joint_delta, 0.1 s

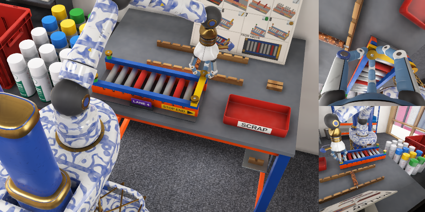R joints 0 53 -55 87 46 65 115, 492 -294 98, 0 0 -100, -100 1 0, 23, tips 0 -19 146, 18 9 146, -17 10 146. Torso joints 540. Base. Camera -529 -518 1077, 61 25 -75, 36 -93 -1

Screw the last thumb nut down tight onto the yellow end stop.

R488514474499524514641485t500510495i485493493m514492493 B500500500
